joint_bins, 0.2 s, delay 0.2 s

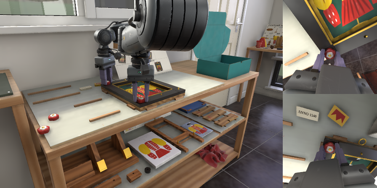R joints -19 1 15 102 -44 -81 55, 293 -299 56, 0 0 -100, -44 -90 0, 32. L joints 3 6 -73 90 -40 -83 23, 120 -84 55, 0 0 -100, -100 1 0, 32. Torso joints 626. Base. Camera 106 572 326, 2 -93 -36, -100 -2 -1

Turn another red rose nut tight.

126 122 124 131 171 127 170 59 142 123 117 121 96 139 88 60 128 128 128 128
